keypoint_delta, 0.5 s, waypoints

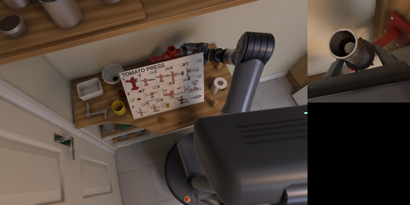R 124 812 660, -91 22 35, 9 93 -35, 82. Base. Camera 974, -6 91 40, 100 7 0

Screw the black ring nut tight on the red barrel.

R485454549510656456538516356 B500500500
